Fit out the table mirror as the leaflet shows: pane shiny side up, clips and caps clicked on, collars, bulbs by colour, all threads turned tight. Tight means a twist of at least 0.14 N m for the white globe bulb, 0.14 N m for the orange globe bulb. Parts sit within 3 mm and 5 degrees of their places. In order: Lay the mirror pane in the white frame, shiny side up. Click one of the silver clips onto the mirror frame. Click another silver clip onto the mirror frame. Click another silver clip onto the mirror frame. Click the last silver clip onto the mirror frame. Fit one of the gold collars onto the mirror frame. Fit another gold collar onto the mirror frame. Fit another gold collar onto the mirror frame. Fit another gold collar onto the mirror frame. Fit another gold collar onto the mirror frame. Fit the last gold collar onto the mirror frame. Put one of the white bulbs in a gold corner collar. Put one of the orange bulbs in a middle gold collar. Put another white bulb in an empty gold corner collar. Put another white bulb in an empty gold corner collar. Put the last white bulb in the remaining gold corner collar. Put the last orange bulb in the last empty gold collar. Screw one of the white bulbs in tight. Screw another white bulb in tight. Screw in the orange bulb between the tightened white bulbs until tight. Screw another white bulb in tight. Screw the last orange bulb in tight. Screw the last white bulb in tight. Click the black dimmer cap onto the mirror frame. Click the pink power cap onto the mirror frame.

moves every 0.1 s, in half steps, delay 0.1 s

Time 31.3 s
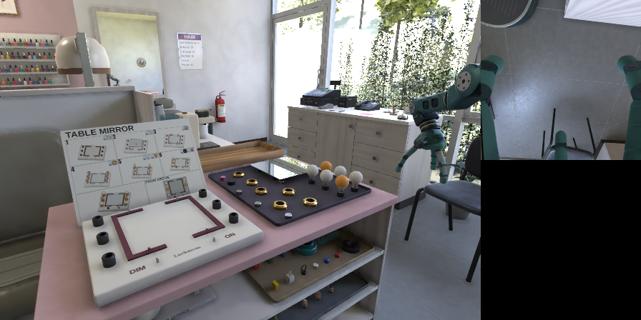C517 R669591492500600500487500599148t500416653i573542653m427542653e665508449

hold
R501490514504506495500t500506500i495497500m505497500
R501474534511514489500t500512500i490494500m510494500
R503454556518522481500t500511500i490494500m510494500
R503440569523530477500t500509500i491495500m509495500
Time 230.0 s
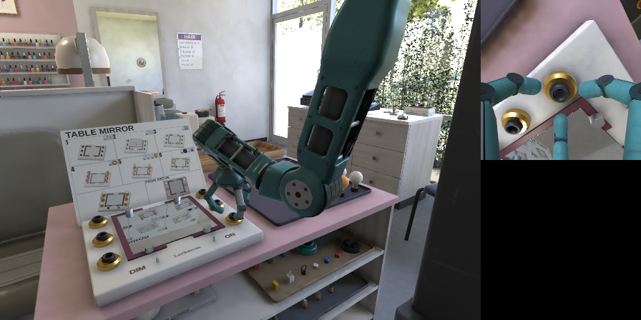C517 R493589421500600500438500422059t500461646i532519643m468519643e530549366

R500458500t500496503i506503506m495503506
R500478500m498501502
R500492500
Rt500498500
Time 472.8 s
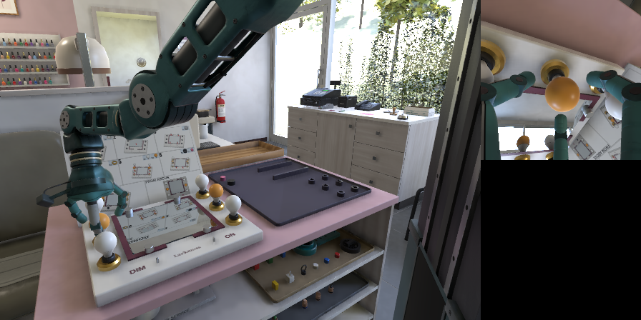C517 R413584399488597523453474585074t500455652i539523653m461523652e468509368

R507484502499380498500
R508472504499382498500
R510462505500380500500
R510452511500382500500
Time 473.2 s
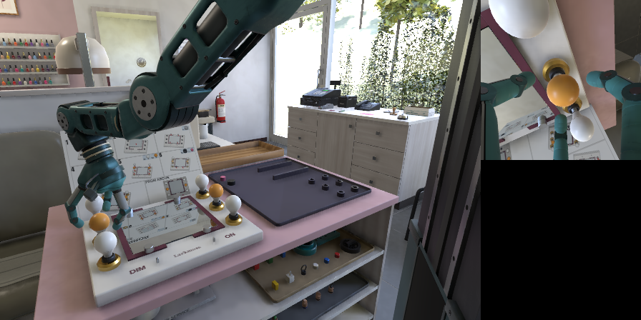C517 R415580399474597503404474512074t500455652i539523653m461523652e470512367

R509448514502382499500
R501464515502380499500
R494488513502380499500
R487500511500382500500
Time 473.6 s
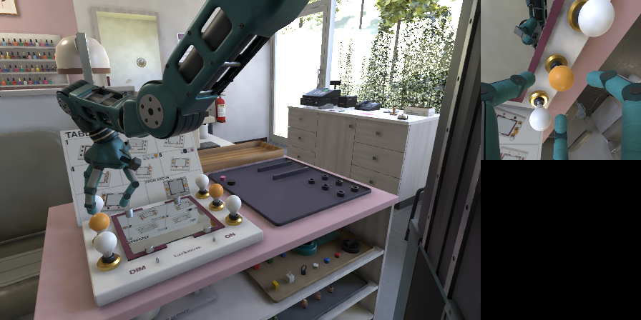C517 R416571401478596485421474444074t500455652i539523653m461523652e471513367

R484500508500386500500
R487500504502404499500
R490496501502428499500
R496474499500462500500
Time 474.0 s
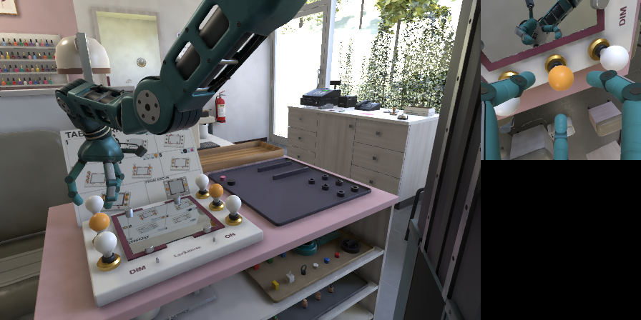C517 R413571403496597474484474405074t500455652i539523653m461523652e470511367

R498446501501486502500
R500422500
R500408500
R497402503501496502500
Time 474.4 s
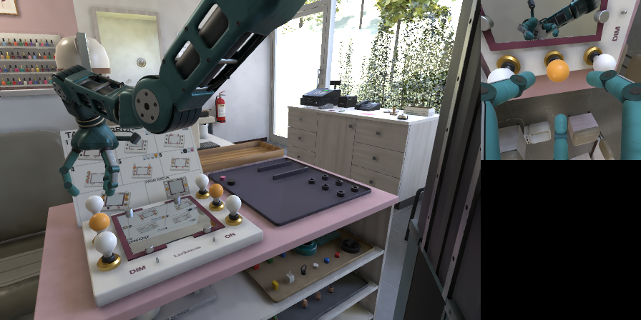C517 R413560403500597475501475403074t500455652i539523653m461523652e469510368

R493408511503488503500
R486418528508470510500
R476426542513454519500
R473430551514446523500
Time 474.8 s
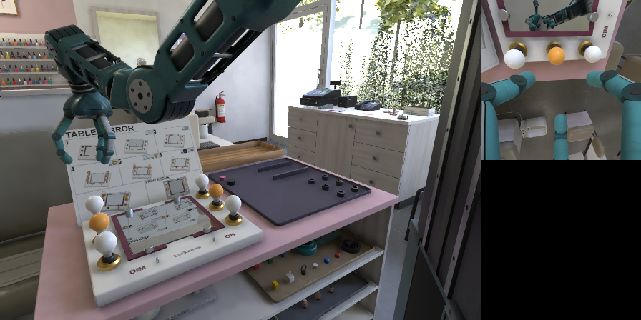C517 R411541407498598479516479403074t500455652i539523653m461523652e467506371

R472430554513444525500
R474432553509446527500
R475436551505448528500
R480448541503458522500
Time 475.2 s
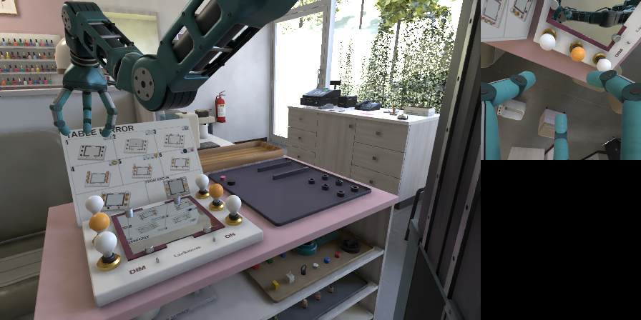C517 R405527417488598484554493416074t500455652i539523653m461523652e468501379

R485464530503470516500
R492482513501484510500
R497494503
hold
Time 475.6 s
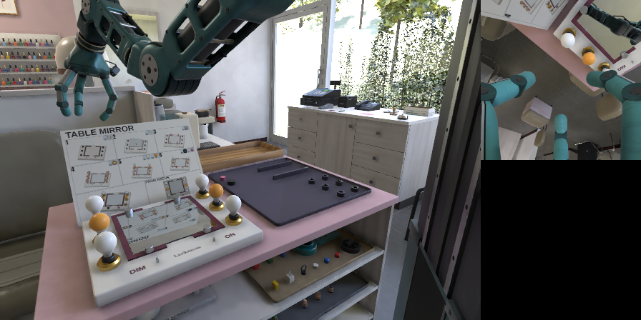C517 R402521423481597482569500428074t500455652i539523653m461523652e468498383

hold
hold
R500506500
R500516500e500516500
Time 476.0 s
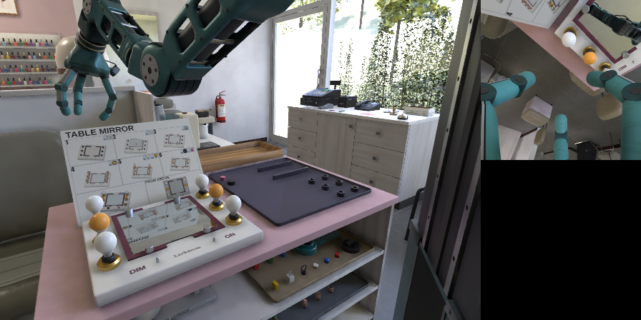C517 R402521423481597482569501428074t500455652i539523653m461523652e469498383

R500530500e498530501
R500540500e498542501
R500548500e500546500
R500556500e503550497
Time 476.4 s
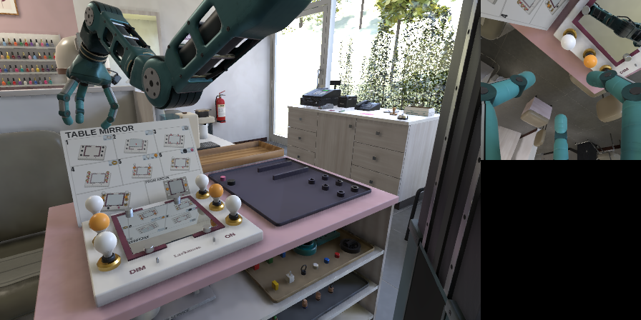C517 R402529423481597482569500428074t500455652i539523653m461523652e469506383

R500554500e501548497
R500546500e500544500
R500542500e500542500
R500540500e500540500
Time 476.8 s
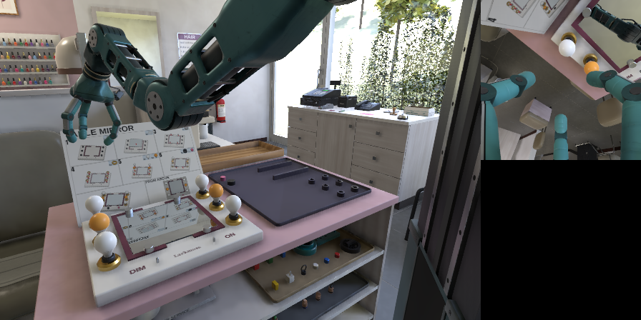C517 R402538423481597482569500428074t500455652i539523653m461523652e469513383

R500540500e500540500
R500538500e498540501
R502540499e498542501
R500542500e500544500
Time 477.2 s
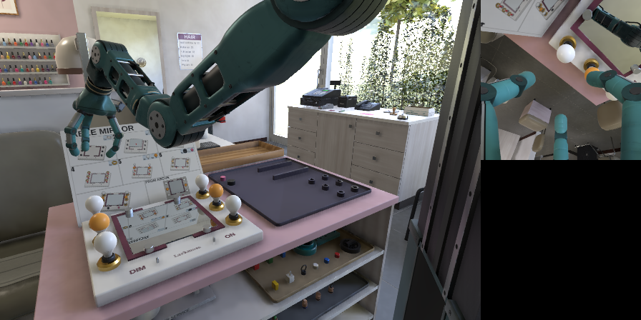C517 R402547423481597482569500428074t500455652i539523653m461523652e469524383

R500546500e500544500
R500542500e498542501
R500542500e500542500
R500540500e498540501
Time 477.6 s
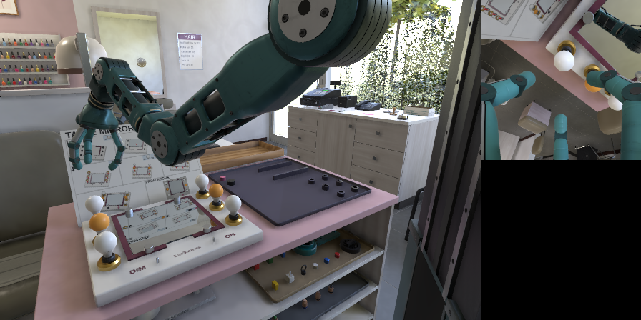C517 R402556423481597482569500428074t500455652i539523653m461523652e469533383

R500542500e500542500
R500542500e500542500
R500542500e500542500
R500536500e498538501
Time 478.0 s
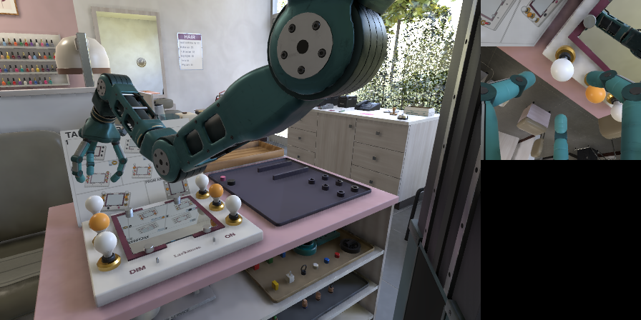C517 R402565423481596482569500428074t500455652i539523653m461523652e469541383

R499526498e497534503
R500512500
hold
hold
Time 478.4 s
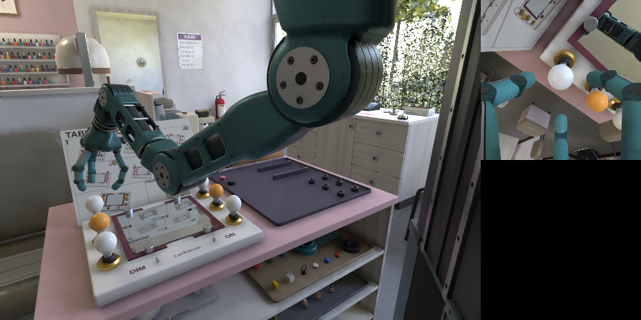C517 R402568423481596482569501428074t500455652i539523653m461523652e469545383

hold
hold
R499504498i499500499
R496520495t500505500i495497499m504498500
R491536492i495497500
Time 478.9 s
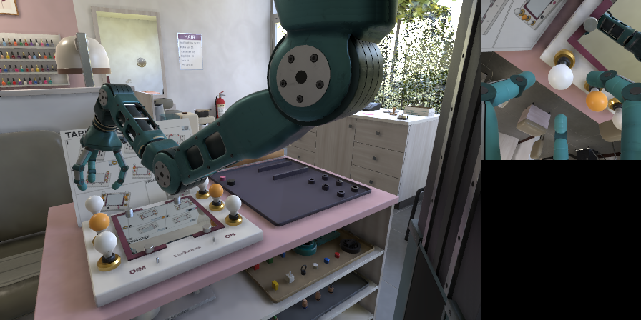C517 R402568423481597482569500428074t500455652i539523653m461523652e469546383

R489546491499498498500t500505500
R489544493t500505500i496498500m504498500
R492538494t500505500i496498500m504498500
R494532494t500505500i496497500
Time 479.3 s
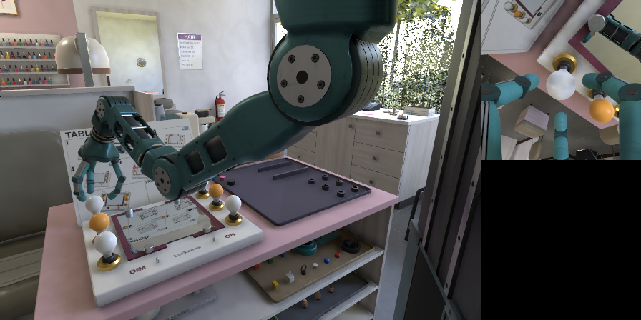C517 R400576421482597482570499428063t500461652i534520653m465520652e469548381

R496524495t500505500i496498500m504498500
R497518497t500505500i496498500m504498500
R497510499t500505500i496498500
Rt500505500i496498500m504498500
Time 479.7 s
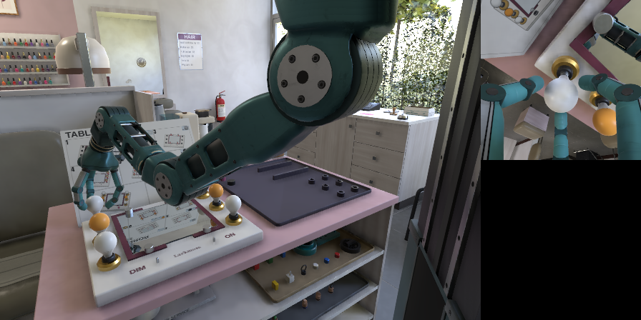C517 R399582420482597482570500428050t500468652i529517652m470517652e470550380

R500500500500502500500t500505500i496498500m503498500
R502500499t500505500i496498500m503498500
R501500497500506500500t500505500i496498500m503498500
R499502498500510500500t500499500i496498500m503498500
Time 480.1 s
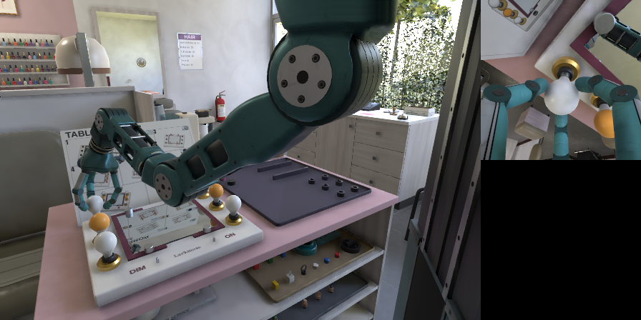C517 R399582420481597482569500428041t500473653i525514653m473515652e470550379

R501502497500526500500t500499500i500500499m504498501
R501504497500544500500t500506498i494496498m505497499
R501504497500568500500t500512496i488493495m510494496
R501502497500588500500t500513495i487492495m511494495
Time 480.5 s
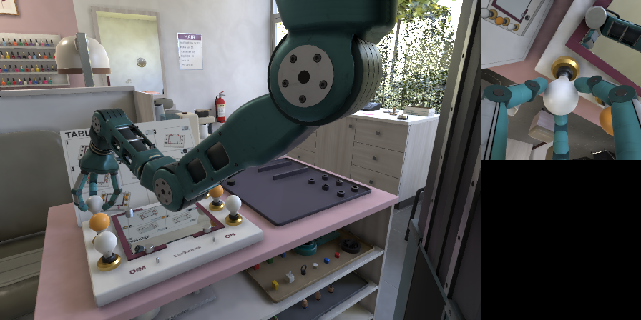C517 R399583420478597485555500417040t500473653i524514652m475514653e470552377

R501502497499598498500t500513495i487492494m512493494
R501500496499600498500t500514495i486491494m513492494
R501500496501600497500i485491493m514491493
R501500496502600499500i485491493
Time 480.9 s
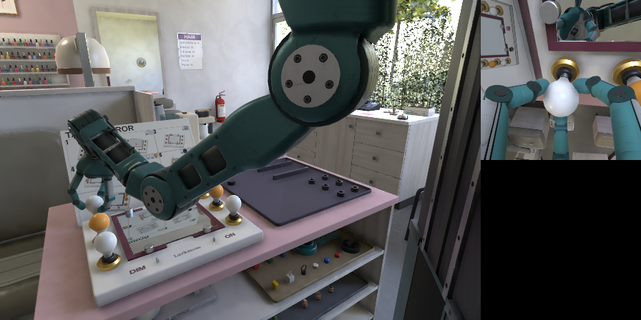C517 R399583420474597503485499401036t500475652i522513652m476514652e463550370

R499498496500600500500i485491493
R499496496500596500500
R499496496500580500500
R499496498500560500500
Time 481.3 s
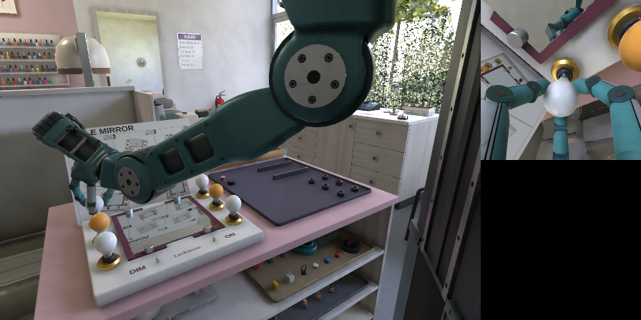C517 R399583420483597519426500433036t500475652i522513652m476514652e454536369

R499494498500534500500t500512495i488492495m511493495
Rt500510496i491493496m509494496
Ri490493496m510493496
Ri490493496m510493496
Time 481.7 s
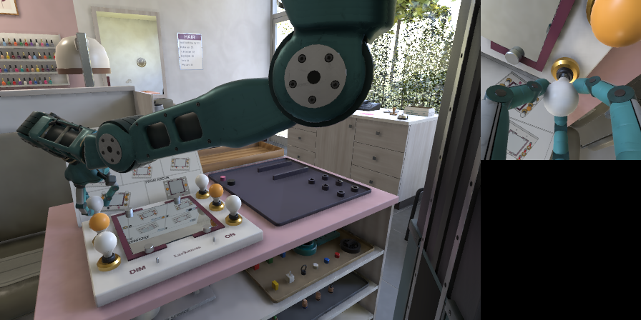C517 R399583420488597522413500450037t500475652i523513652m476514652e451528370

Rt500508497i493495497m507495497
Rt500503499i497498499m502498499
R502496499501498502500t500499500i501500500m499500500
R502496499501494502500t500499500m499501500
R502498499500490500500t500498500i501501500m499501500
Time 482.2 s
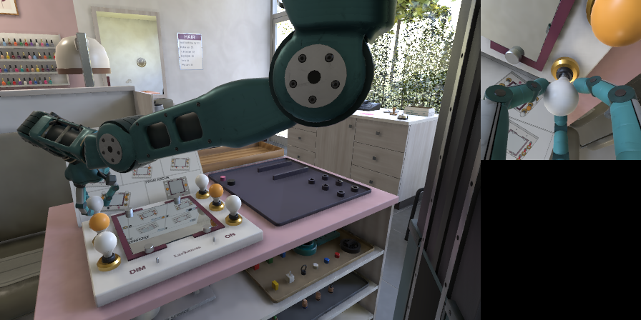C517 R399583420486597522414500449040t500473653i524514652m474515652e452530370

R500500500500476500500t500498500i502501500m498501500
R500500500500456500500t500493500i505503500m495503500
R503502501500432500500
R503502503500412500500m498501500
